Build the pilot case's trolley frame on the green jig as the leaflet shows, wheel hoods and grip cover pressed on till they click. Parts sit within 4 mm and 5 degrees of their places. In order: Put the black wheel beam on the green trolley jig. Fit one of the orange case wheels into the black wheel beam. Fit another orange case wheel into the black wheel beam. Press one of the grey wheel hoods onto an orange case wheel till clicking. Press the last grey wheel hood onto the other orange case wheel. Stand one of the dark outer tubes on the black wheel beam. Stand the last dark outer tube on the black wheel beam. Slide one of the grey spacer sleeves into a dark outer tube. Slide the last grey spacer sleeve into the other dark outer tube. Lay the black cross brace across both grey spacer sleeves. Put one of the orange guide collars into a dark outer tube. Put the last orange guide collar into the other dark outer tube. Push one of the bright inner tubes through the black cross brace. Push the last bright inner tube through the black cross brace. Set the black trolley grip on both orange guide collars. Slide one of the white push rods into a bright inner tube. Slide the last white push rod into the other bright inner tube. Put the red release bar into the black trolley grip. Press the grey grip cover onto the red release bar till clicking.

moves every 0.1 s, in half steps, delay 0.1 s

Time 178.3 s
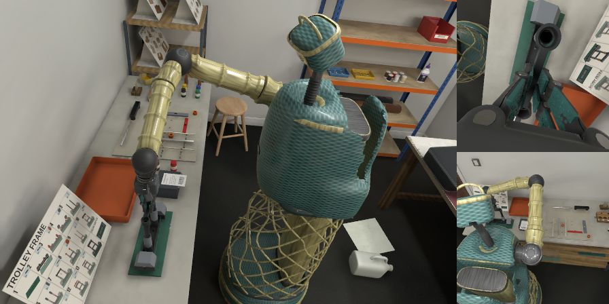C541 R453745447499600501400499502011e469650561

R500534500
R500546500
R500554500
R501554498
R501550498
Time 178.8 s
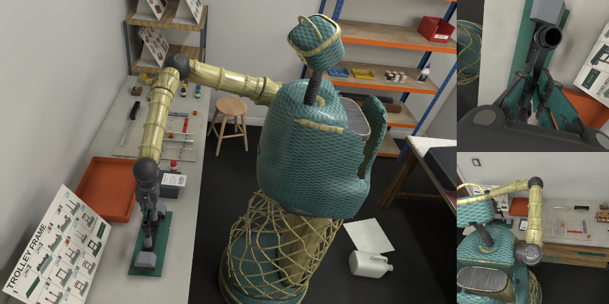C541 R452757447499600501400499502011e468656559

R502544501500500500500
R502530501
R500516500
R500506500
hold
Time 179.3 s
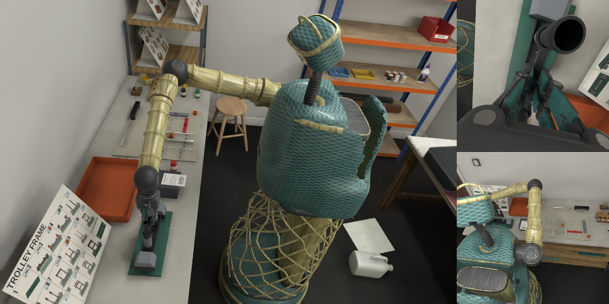C541 R453764447499600501400499502011e467660558

hold
R500500500500500500519
hold
hold
hold
R500492500500500500503
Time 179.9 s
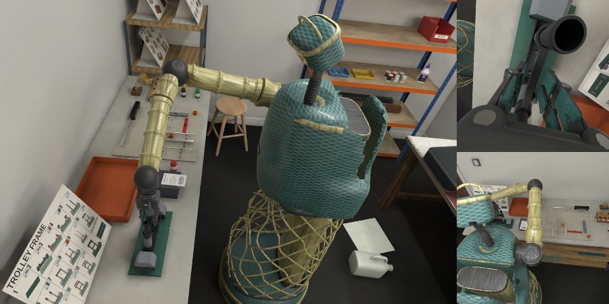C541 R453765447499600501400499502030e467660558

R500476500
R502452501500500500507
R502432501
R501422498500500500507
R501424498
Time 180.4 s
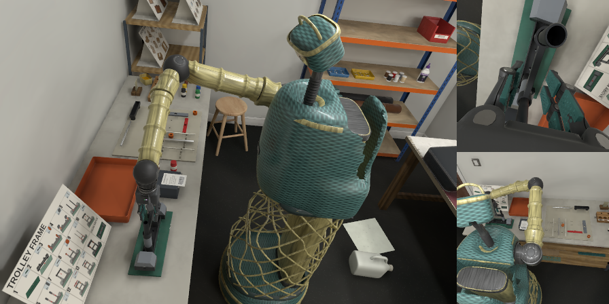C541 R453753447499600501400499502044e469653560

R499434497
R500454500
R500472500
hold
R500498500501500498503
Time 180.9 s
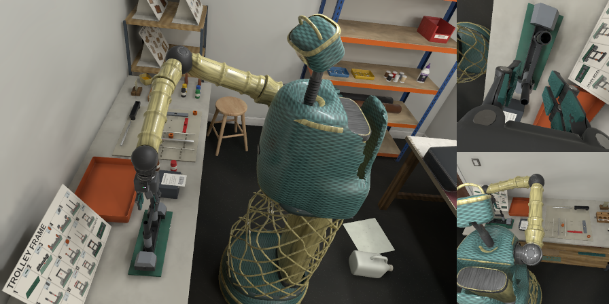C541 R453740447499600501400499502048e470647562

hold
R500500500
hold
hold
R501480503
R501460513
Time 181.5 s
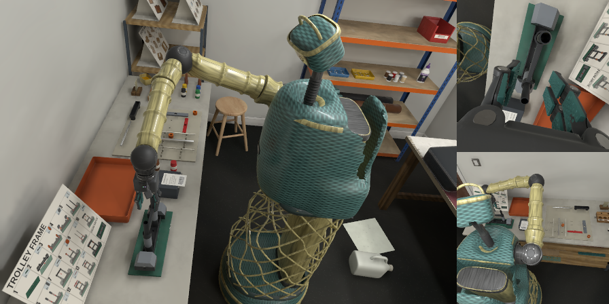C541 R453740447500600501400500502051e470647562

R505452544499498502500
R510458573499496502503
R512474596500494500500
R513492606501494498500
R513506609501494498500
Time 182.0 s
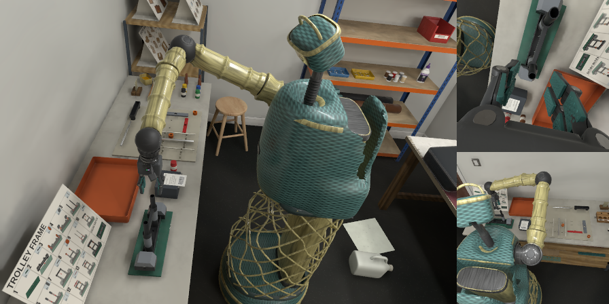C541 R455730464499600501400499499054e474640582

R513512609501496498504
R513516609501496498500
R513520609501494498500
R515520607500494500500
R515520607503494499504e534516603
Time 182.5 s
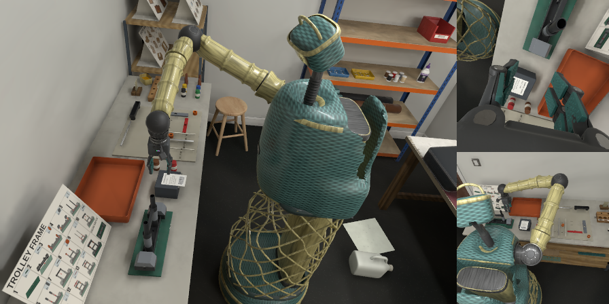C541 R458734494499600500400499494058e481641611

R515520607503494499500
R515522607501496498500
R513520606501496498500
R515520607500494500504
R513520606502494501500
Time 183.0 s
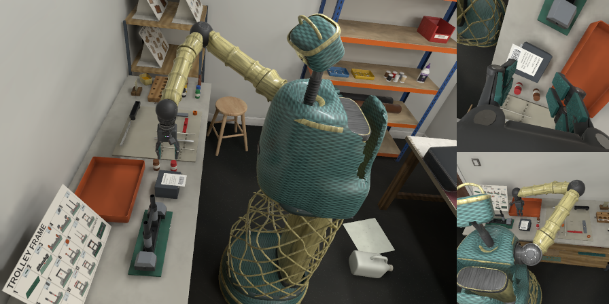C541 R462739523499600500401499489064e494646637

R513520606503494499500e561526587
R513520606
R513520606501496498503
R513520606500494500500
R514520604502494501500
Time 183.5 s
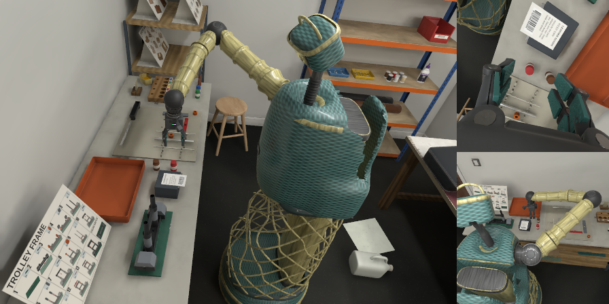C541 R465745553499600500401500484069e514653661

R513520606502494501500e584534573
R513518606e587538568
R513520606503496499500e589538565
R513520606503494499500
R513520606503494499500
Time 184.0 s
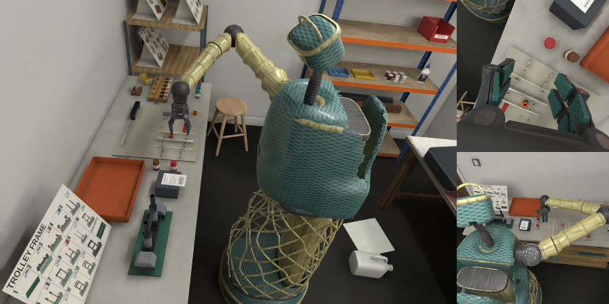C541 R469751582499600500402499479069e539663680

R513518606500494500500
R513518606502494501500
R510518606503496499500
R510520606503496499500
R510520606502494501500
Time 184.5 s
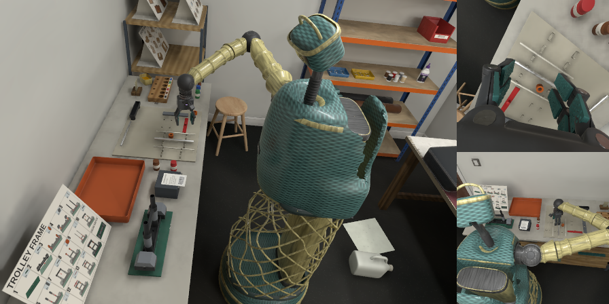C541 R472756611499600500403499474069e564674690

R512520607
R513518606503496499500
R510518606503494499500
R510518606503494499500
R512518607502496501500
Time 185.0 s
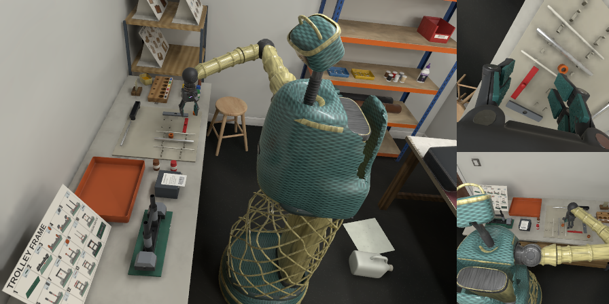C541 R476761641499600500405499469069e585685694

R513520606502496501500
R512520607503494499500
R510520606503494499500
R508524605503496499500
R510526604502496501500
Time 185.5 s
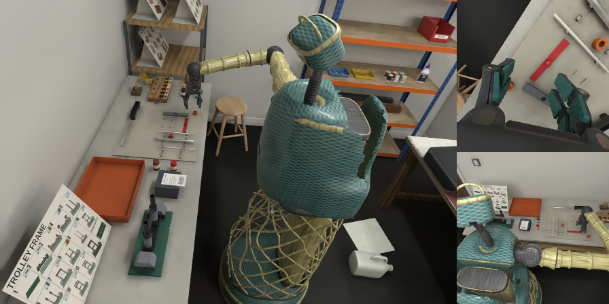C541 R479767670499600500407499464069e598693694

R509532596502496501500
R509536582502496501500
R504536553
R501530524
R500514504503500499500
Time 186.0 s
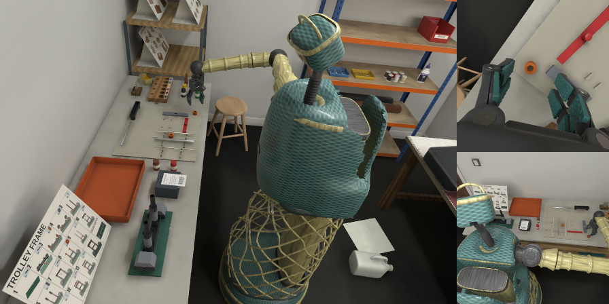C541 R482777691499600499408499461069e601695694

hold
hold
hold
hold
R498496492
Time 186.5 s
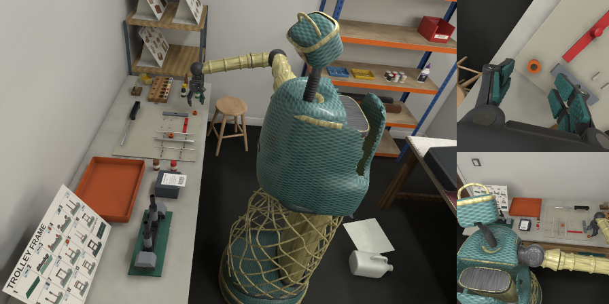C541 R482779692499600500408499461069e601695694

R499496490
R499496487
R499496487
R499498490
hold
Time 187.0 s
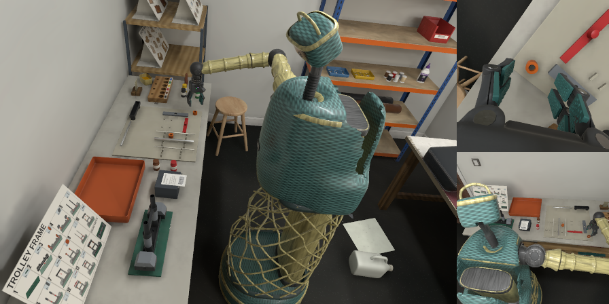C541 R481778691499600501408499461069e600695694

hold
hold
R500522500500500500475
R501544503498498499500
R502560504
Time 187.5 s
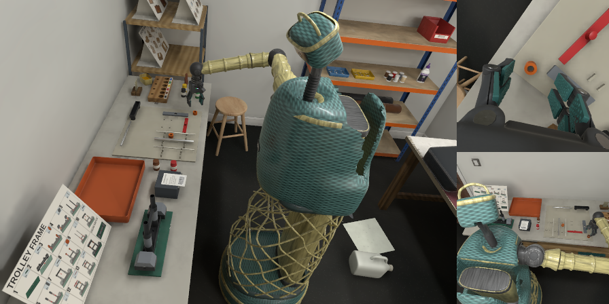C541 R481781690499600501408500461061e599694694

R502568504
R502560501500500500500
R500544500
R501528498
R501516498
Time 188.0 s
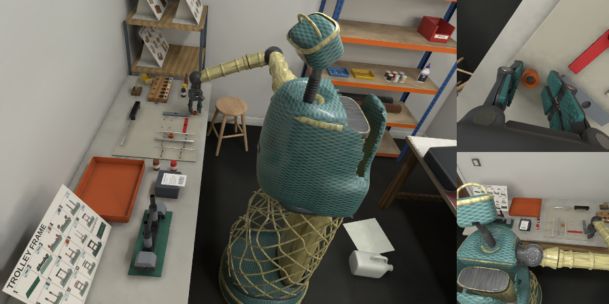C541 R481795690500600500408500460044e594692694

hold
hold
R501500498500500500473
hold
R499498497
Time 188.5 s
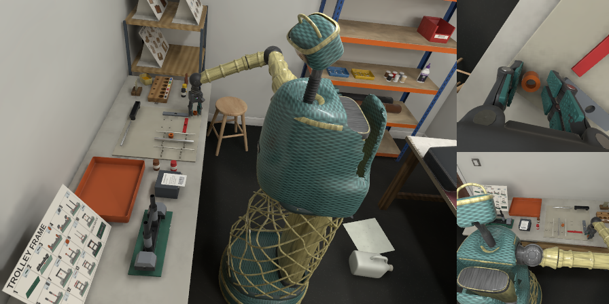C541 R481796690500600500408500460043e593692694

hold
hold
hold
hold
hold
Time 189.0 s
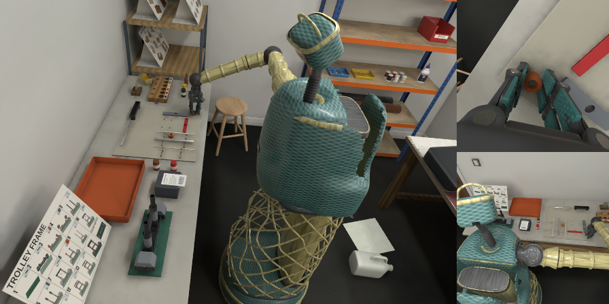C541 R481796690500600500408500460028e593692694

R503500499
R504502500
hold
hold
hold
